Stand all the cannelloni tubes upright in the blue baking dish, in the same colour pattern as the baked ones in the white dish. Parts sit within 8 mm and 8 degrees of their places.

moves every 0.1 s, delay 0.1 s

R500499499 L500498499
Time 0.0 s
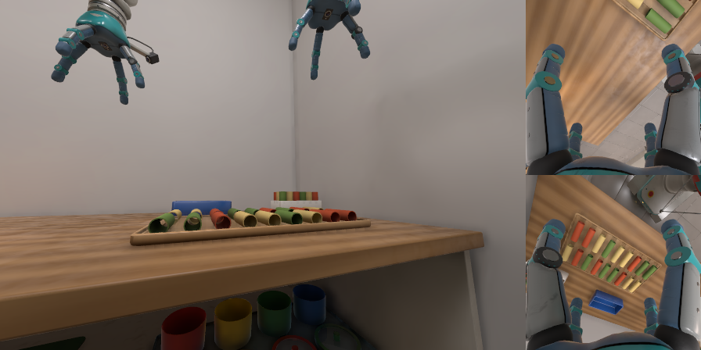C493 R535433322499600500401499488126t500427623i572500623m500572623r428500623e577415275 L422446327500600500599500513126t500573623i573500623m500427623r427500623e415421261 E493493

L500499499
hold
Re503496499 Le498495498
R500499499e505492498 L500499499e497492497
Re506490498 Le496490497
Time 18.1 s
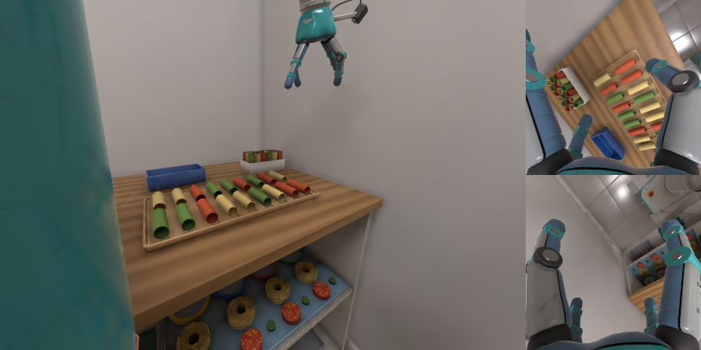C517 R603470246499600501437499578126t500427623i572500623m500572623r428500623e589412175 L534479364518593531567512427086t500553624i596500608m500454624r404500608e453423331 E550517

Lt500492500m500512500
L499498500501499500500t500492500m500512500
Lt500493500m500513500
L499499499500500500500t500489500m500512500
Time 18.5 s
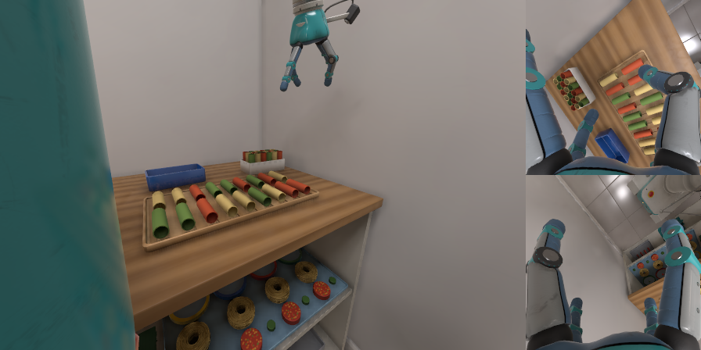C517 R603470246499600500437499578126t500427623i572500623m500572623r428500623e589412175 L533479365519592534568513428063t500543624i596500608m500467624r404500608e452423331 E550517

Lt500488500m500506500
Lt500487499m500504499
Lt500492499m500503499
Lt500496498i498500502m500508497r502500502
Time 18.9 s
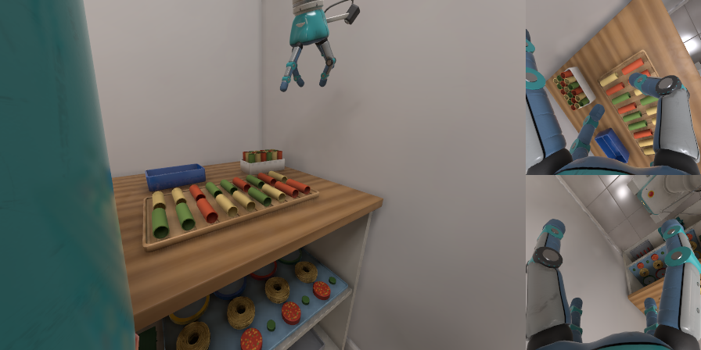C517 R603470246499600500437499578126t500427623i572500623m500572623r428500623e589412175 L533479365519592534568513427040t500529623i596500608m500475623r404500608e452423331 E550517

Lt500495498i496500503m500512496r504500503
Lt500498500i501500500m500499500r499500500
L496503502499496500500t500498500i501500500m500501500r499500500
L492510505496492500500t500502501i502500498m500493502r498500498e497511509
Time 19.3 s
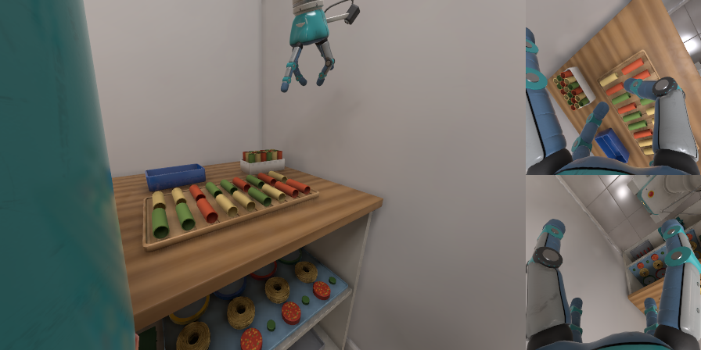C517 R603470246499600500437499578126t500427623i572500623m500572623r428500623e589412175 L532479365519592534568513428029t500525622i595500610m500482621r405500610e452423331 E550517

L485521510493485499500t500501501m500498501e493520515
L478530515491478499500t500497500i499500501m500504499r501500501e491523516
L474534516490475499500t500493498i498500502m500510496r502500502e490524515
L473536517489473498500t500499500i502500498m500497501r498500498
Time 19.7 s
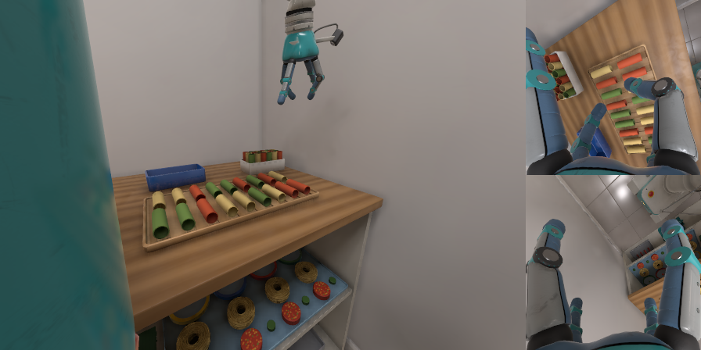C517 R603470246499600500437499578126t500427623i572500623m500572623r428500623e589412175 L525491370512596527585505447030t500524623i593500611m500481622r407500611e449433338 E550517

L473538518488472498500t500500501i503500497r497500497
L472539518488472499500e493521510
L472538518488473499500e492522510
L472538518489473498500i502500498r498500498e494519508
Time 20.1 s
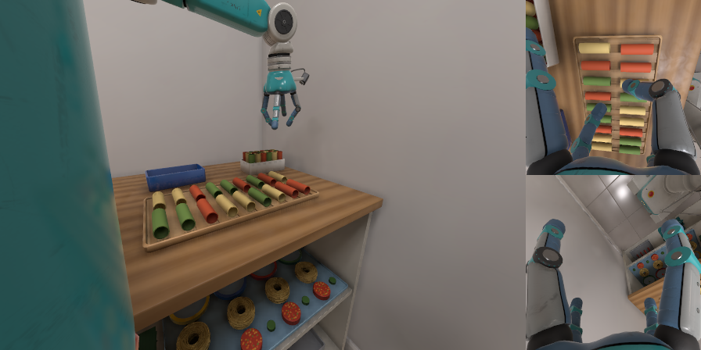C517 R603470246499600500437499578126t500427623i572500623m500572623r428500623e589412175 L513508378505599513599497487032t500523623i593500611m500478623r407500611e445442342 E550517

L472538518489472498500
L472538518488473499500
L474536517489474499500i502500498r498500498
L475534515490476499500
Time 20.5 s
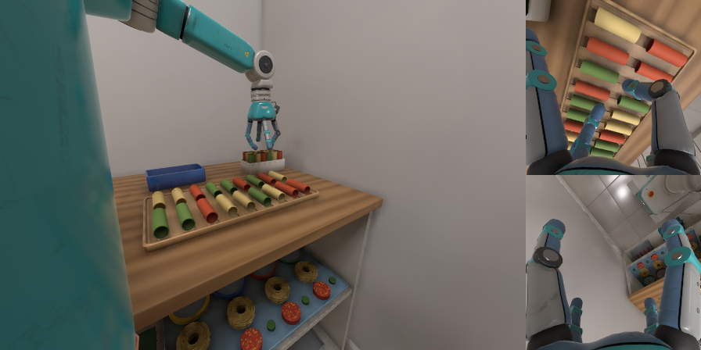C517 R603470246499600501437499578126t500427623i572500623m500572623r428500623e589412175 L501525386504600497596497529033t500523623i592500612m500477623r408500612e444450345 E550517

L480525511492482499500i502500498r498500498
L487516508495488499500i504500496r498500498
L494508504498494500500i505500496r498500498
L498502500500498500500
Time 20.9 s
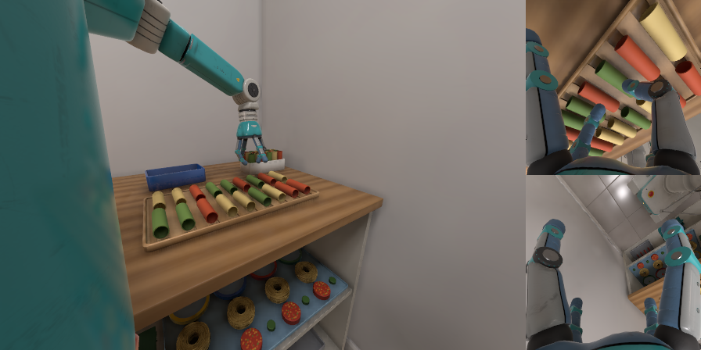C517 R603470246499600501437499578126t500427623i572500623m500572623r428500623e589412175 L493536390507599488585500552033t500523623i592500613m500477623r409500613e445455347 E550517

hold
L499498500r496500497
hold
hold
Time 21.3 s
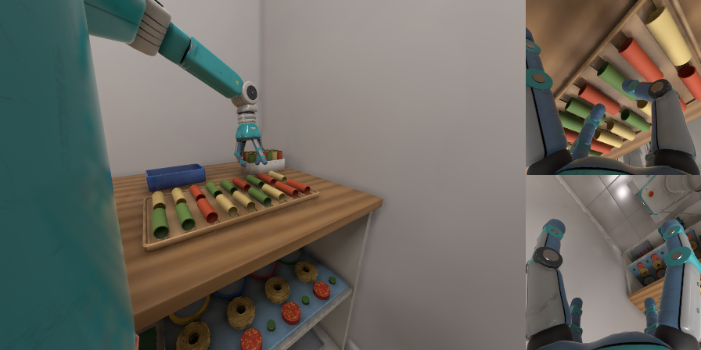C517 R603470246499600501437499578126t500427623i572500623m500572623r428500623e589412175 L493536391507599488585500553033t500523623i596500609m500477623r409500613e444455347 E550517

L500492499r497500497
L499484499r497500497
L497473498r497500497
L494466497r498500498
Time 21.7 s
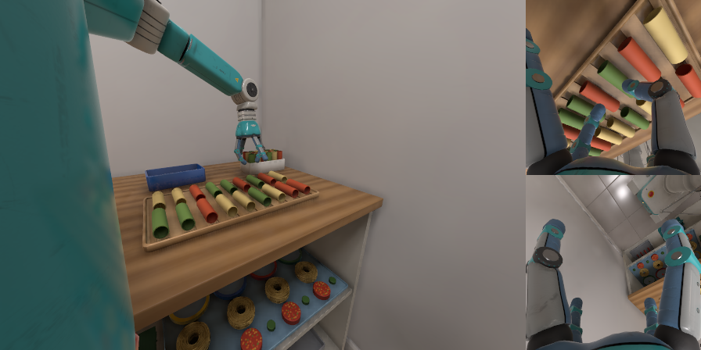C517 R603470246499600500437499578126t500427623i572500623m500572623r428500623e589412175 L493532390507599488585500553033t500523623i596500609m500477623r407500612e442453346 E550517

L482483489499500499500
L466510481498500499500
L460525478r498500498
L464525480498500499500r498500498
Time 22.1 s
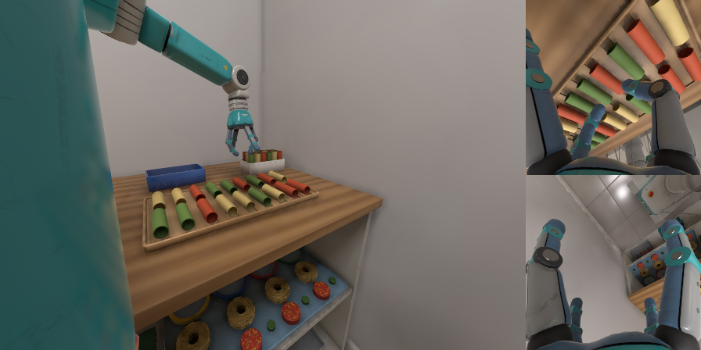C517 R603470246499600500437499578126t500427623i572500623m500572623r428500623e589412175 L483530385508599487585500553033t500523623i596500609m500477623r408500612e429453342 E550517

L475517485r498500498
L484511491
L492505495
L497501498
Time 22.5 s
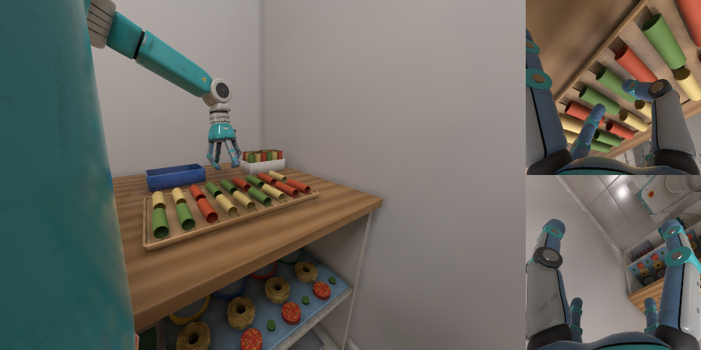C517 R603470246499600500437499578126t500427623i572500623m500572623r428500623e589412175 L473537379509598485585500553033t500523623i596500609m500477623r410500614e422455340 E550517

hold
hold
hold
hold
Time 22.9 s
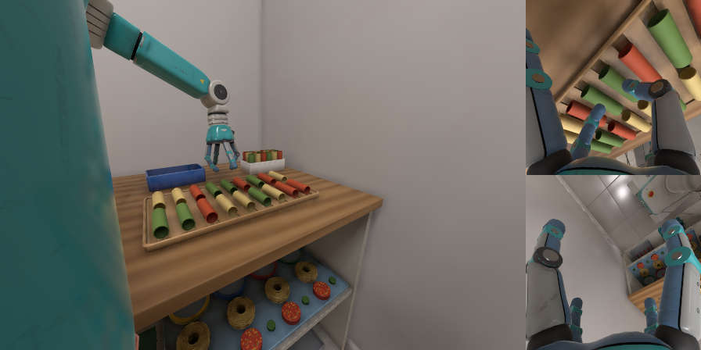C517 R603470246499600500437499578126t500427623i572500623m500572623r428500623e589412175 L473537379509598485585500553033t500523623i596500609m500477623r410500614e422455340 E550517

hold
L499497499
hold
hold
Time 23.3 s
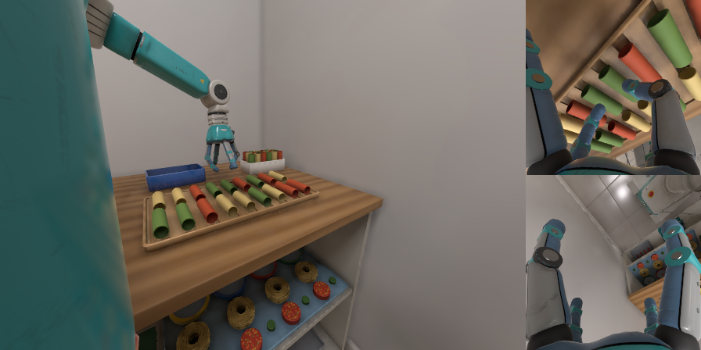C517 R603470246499600500437499578126t500427623i572500623m500572623r428500623e589412175 L473537379509598485585500553033t500523623i596500609m500477623r410500614e422454340 E550517

hold
L500506500
L500515499
L500523499500499500500
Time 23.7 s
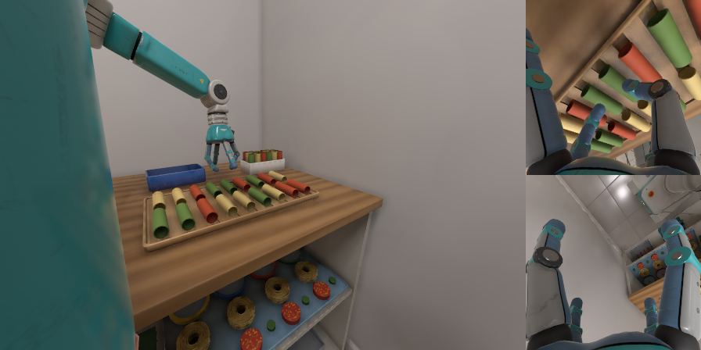C517 R603470246499600501437499578126t500427623i572500623m500572623r428500623e589412175 L473539379509599485585500553033t500523623i596500609m500477623r410500614e423455340 E550517

L500527499t500496500m500504500r494500495
L500522499t500495500m500505500
L500515499t500495500m500505500r494500495
L500507499t500495500m500505500
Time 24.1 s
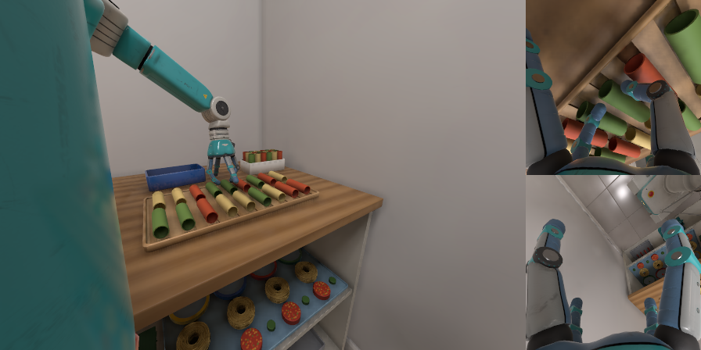C517 R603470246499600500437499578126t500427623i572500623m500572623r428500623e589412175 L473549379509599485585500553026t500519623i596500609m500480623r406500611e426457343 E550517

Lt500499500m500501500
Lt500499499m500502499r501500500
L499500500i499500500r501500501
hold
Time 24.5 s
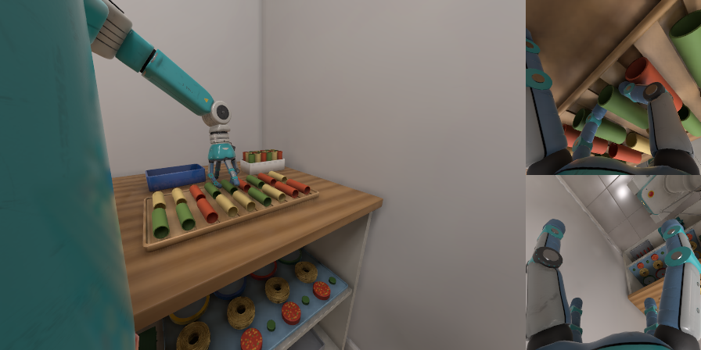C517 R603470246499600501437499578126t500427623i572500623m500572623r428500623e589412175 L473551379509599485585500553024t500518623i596500609m500481623r405500610e427458343 E550517

L499498499501500500500r501500501
L501491497505500503500i501500499
L503483495510500507500m500501500r501500501
L505473492513500508500
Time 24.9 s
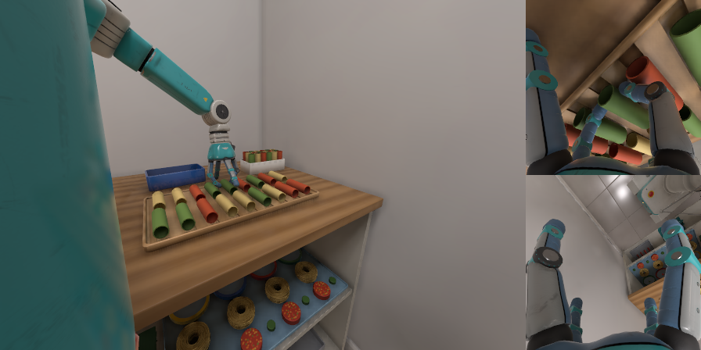C517 R603470246499600500437499578126t500427623i572500623m500572623r428500623e589412175 L473548378506599490585500553024t500518623i592500612m500481623r406500611e425456341 E550517

L506467489514500508500
L506464488514500509500
L506463490513500508500m500502499
L502460495508500505500
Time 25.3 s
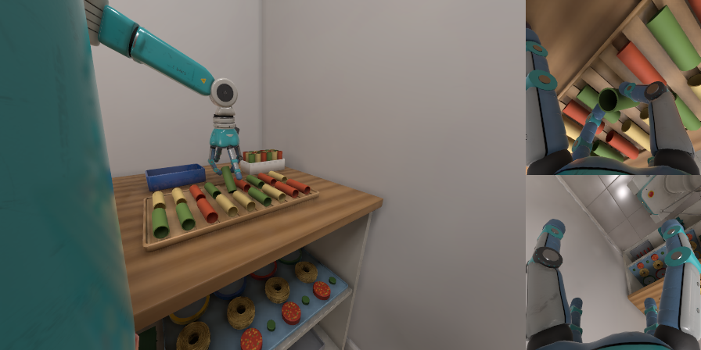C517 R603470246499600500437499578126t500427623i572500623m500572623r428500623e589412175 L476535374493599511585500553024t500518623i592500612m500480623r406500610e420453338 E550517

L496457502503502502500
L484458512501509501500
L472464521501515501500
L463478528501520500500
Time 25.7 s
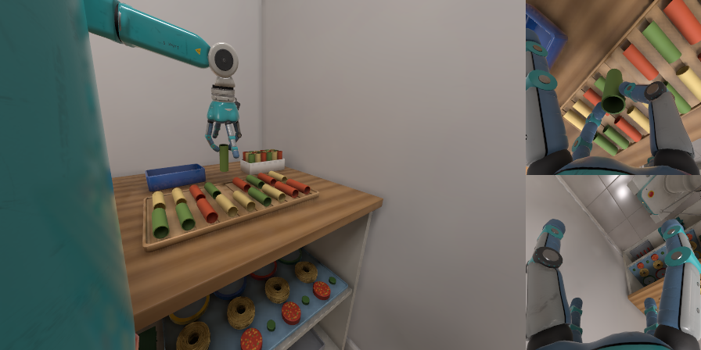C517 R603470246499600500437499578126t500427623i572500623m500572623r428500623e589412175 L472517377491598518589500545024t500518623i592500612m500481623r406500610e412454333 E550517

L457489533502524500500
L455495534502525501500
L456496534502525501500
L459497532502523501500
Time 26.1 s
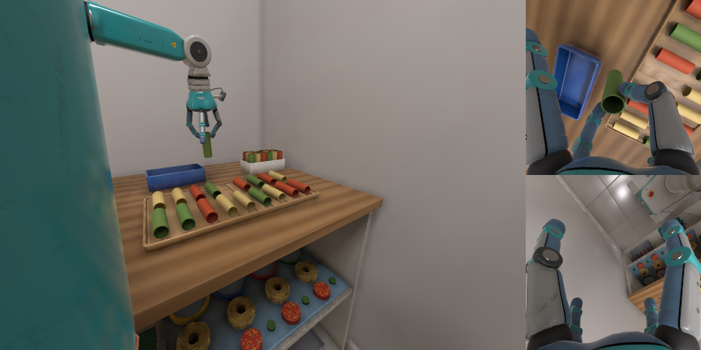C517 R603470246499600500437499578126t500427623i572500623m500572623r428500623e589412175 L454513392498598522599499512024t500518623i592500612m500481623r406500610e404457328 E550517

L463497528502521501500
L473497521502516501500
L483498513501510500500
L492498506
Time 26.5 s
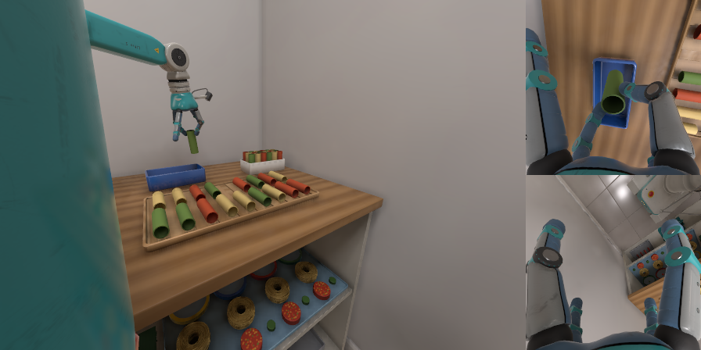C517 R603470246499600501437499578126t500427623i572500623m500572623r428500623e589412175 L440512403504597524599500484024t500518623i592500612m500481623r406500610e403457327 E550517

hold
hold
hold
hold
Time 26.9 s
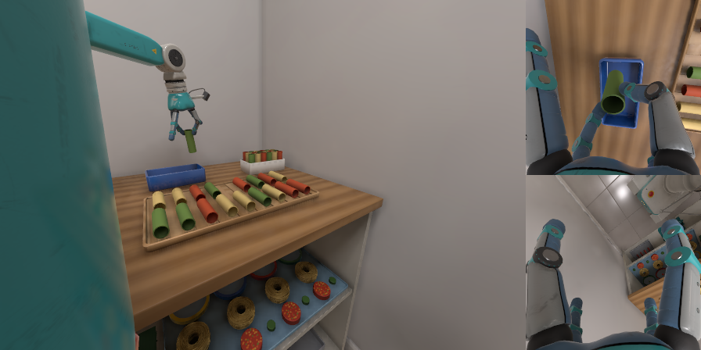C517 R603470246499600501437499578126t500427623i572500623m500572623r428500623e589412175 L438512404505597523598500482024t500518623i592500612m500481623r406500610e403457327 E550517

L499503501496501501500
L499507503491501502500
L499515504490500501500
L499523503491499501500
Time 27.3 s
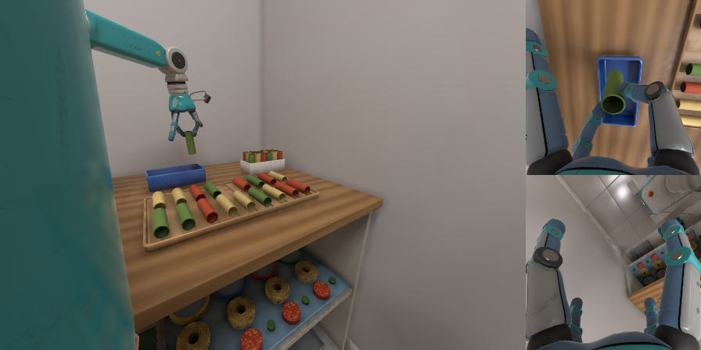C517 R603470246499600501437499578126t500427623i572500623m500572623r428500623e589412175 L438514405503599515598500482024t500518623i592500612m500481623r406500610e408456331 E550517

L500527502494500501500
L502527502
L503526502
L504524502
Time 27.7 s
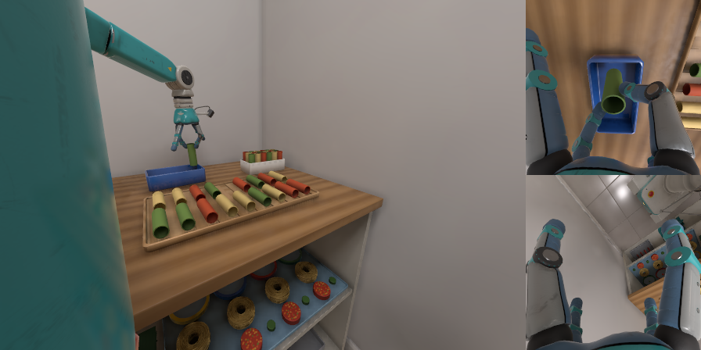C517 R603470246499600501437499578126t500427623i572500623m500572623r428500623e589412175 L439527406502600508598499482024t500518623i592500612m500481623r406500610e414456336 E550517

L504520502
L503517502
L501512501
L500507500i502500498
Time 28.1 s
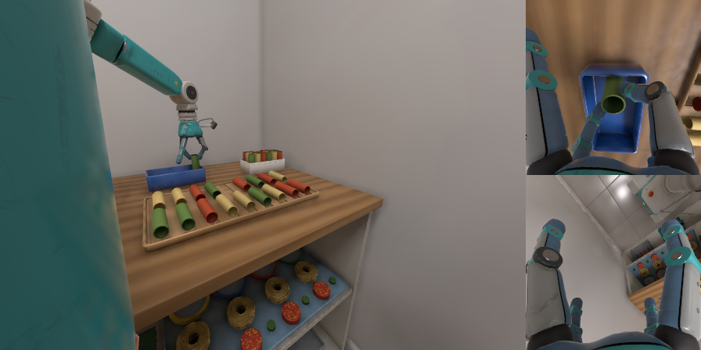C517 R603470246499600501437499578126t500427623i572500623m500572623r428500623e589412175 L440536407502600508598500482024t500518623i592500612m500481623r406500610e418457338 E550517

L500503499t500499500i501500499m500501500
L500500499t500501500i501500500m500499500
Lt500503500i501500499m500497500
Lt500504500m500496500
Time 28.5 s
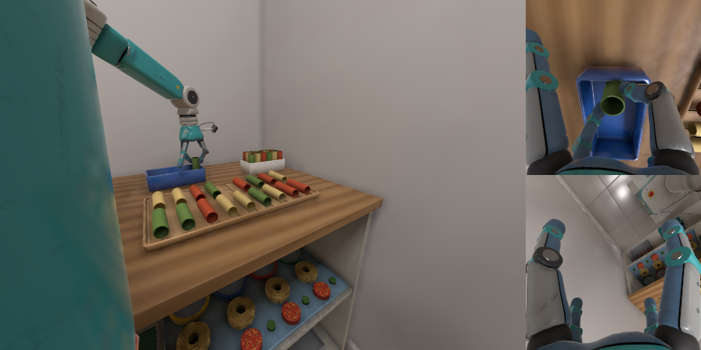C517 R603470246499600501437499578126t500427623i572500623m500572623r428500623e589412175 L440537407502600508598499482025t500519623i591500613m500480623r406500610e418457338 E550517

hold
Lt500502500i503500498m500498500r499500499
Li503500497
Lt500501500i503500497r498500498
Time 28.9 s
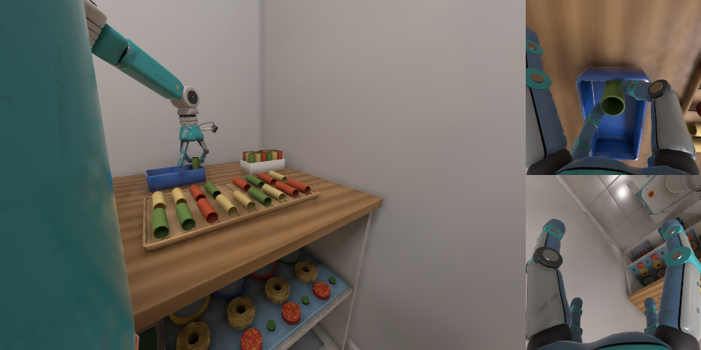C517 R603470246499600500437499578126t500427623i572500623m500572623r428500623e589412175 L440537407502600508598499482032t500522623i593500611m500477623r406500610e418457338 E550517

Li502500498
Li502500498
Lr497500497
hold
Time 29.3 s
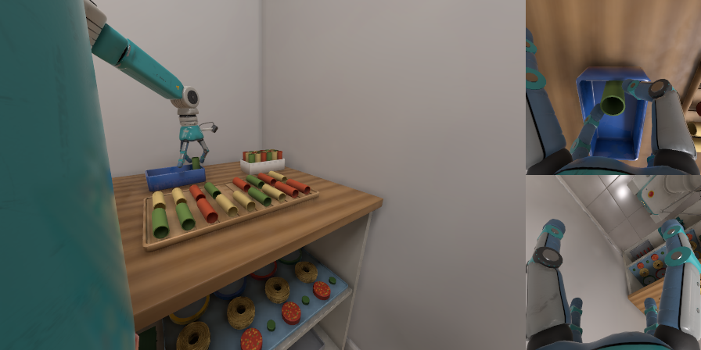C517 R603470246499600500437499578126t500427623i572500623m500572623r428500623e589412175 L440537407502600508598499482033t500523623i595500609m500477623r406500610e418457338 E550517

L499497500
L499490500r498500498
L501480499500499500500
L505468496499497500500
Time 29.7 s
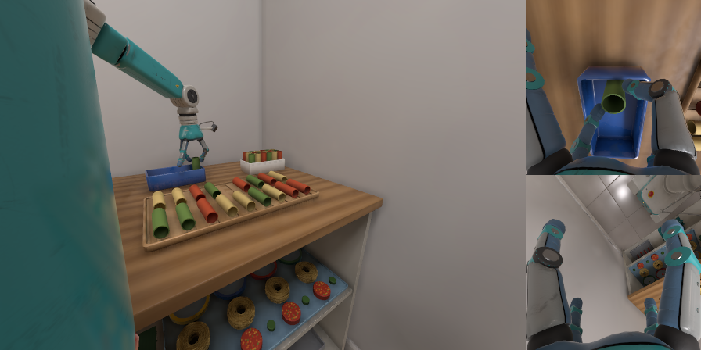C517 R603470246499600500437499578126t500427623i572500623m500572623r428500623e589412175 L440535407502600508598499482033t500523623i596500608m500477623r406500610e417457338 E550517

L512463493498493499500
L529482484495485499500
L547506476492477499500
L554518472491473499500
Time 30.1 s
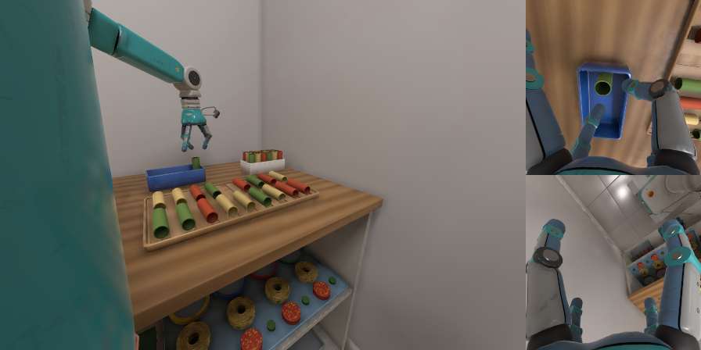C517 R603470246499600501437499578126t500427623i572500623m500572623r428500623e589412175 L450525402502600503600498499033t500523623i596500608m500477623r406500611e418455338 E550517

L553519472491472499500
L550518473492473498500e524498511
L547517474493475498500
L536511481494481499500
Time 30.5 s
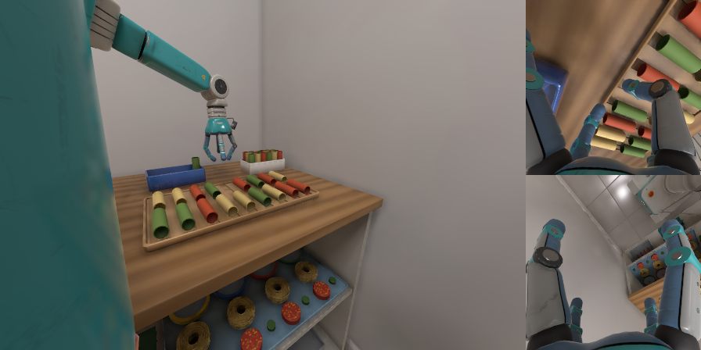C517 R603470246499600500437499578126t500427623i572500623m500572623r428500623e589412175 L473534389505600492592498539033t500523623i596500608m500477623r406500611e428455342 E550517

L522507487496488499500
L510503494498494499500
hold
hold
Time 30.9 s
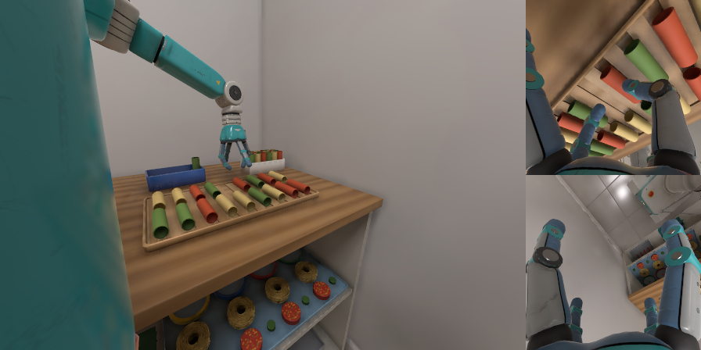C517 R603470246499600500437499578126t500427623i572500623m500572623r428500623e589412175 L482537385507599488584500554033t500523623i596500608m500477623r406500611e432455344 E550517

hold
L499506500
L500514499
L500522499
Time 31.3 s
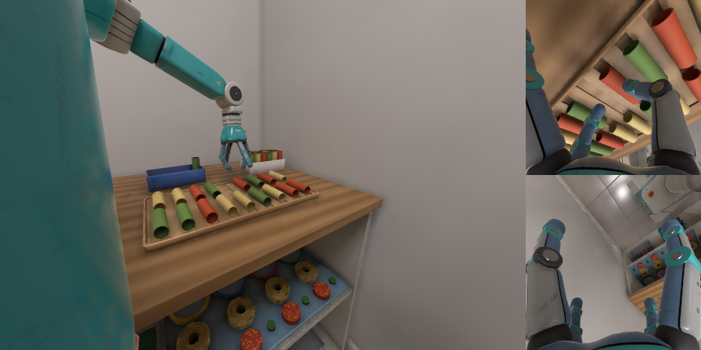C517 R603470246499600501437499578126t500427623i572500623m500572623r428500623e589412175 L482540385508599488585500553033t500523623i596500608m500477623r406500611e432456345 E550517

L500525500500499500500t500496500m500504500
L499522500t500495500m500505500
L499515499
L500507499t500495500m500505500
